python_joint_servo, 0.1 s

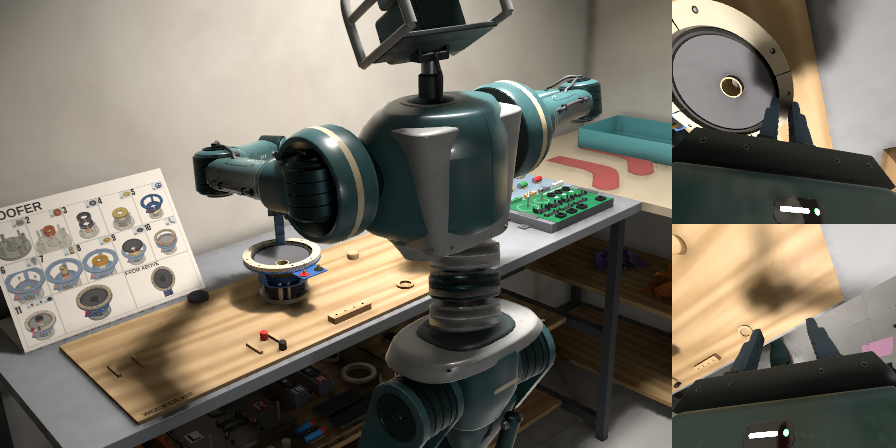R joints 83 83 -91 132 -97 85 -112, 316 -322 155, 0 -1 -100, -32 -95 1, 60. L joints 83 2 -95 59 -93 82 -65, 533 -20 114, 0 0 -100, 84 -54 0, 14. Torso joints 448. Base. Camera -864 908 776, 74 -58 -36, -63 -77 -6
right.servo_j([1.442, 1.449, -1.593, 2.307, -1.689, 1.478, -1.949])
right.gripper.move(0.060)
left.servo_j([1.450, 0.035, -1.656, 1.036, -1.630, 1.436, -1.134])
left.gripper.move(0.014)
torso.move(0.448)
base.move(0.000, 0.000, 0.000)

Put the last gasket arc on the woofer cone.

right.servo_j([1.442, 1.448, -1.593, 2.305, -1.688, 1.478, -1.950])
left.servo_j([1.447, 0.032, -1.659, 1.030, -1.633, 1.434, -1.136])
left.gripper.move(0.000)
